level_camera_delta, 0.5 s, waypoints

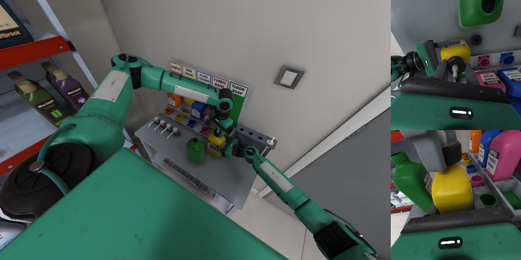R 112 643 449, -77 30 57, 59 0 80, 62. L 117 547 446, 0 100 0, -59 0 81, 44. Base. Camera 732, 0 76 65, 100 0 0

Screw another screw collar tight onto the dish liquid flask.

R500500501500500500495 L501500501500512500515
